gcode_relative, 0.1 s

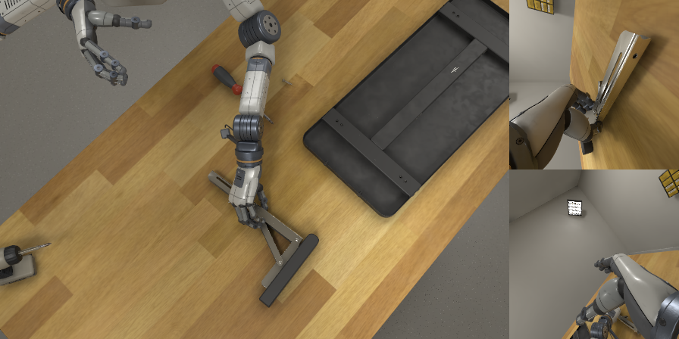R 435 88 426, 34 93 -13, 94 -32 14, 96, tips 15 -12 123, 21 106 124, 4 106 125, -13 107 122, -28 104 102. L 649 301 20, 43 48 -77, -75 66 -1, 19, tips 15 -31 123, 21 -60 123, 5 -69 125, -13 -76 122, -28 -65 109. Camera 956 315 1205, -33 -2 -94, 4 100 -3

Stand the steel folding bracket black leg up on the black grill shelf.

T2 G91 G1 X0.0 Y0.0 Z0.0 A0.0 B0.0 C0.0 S3.3
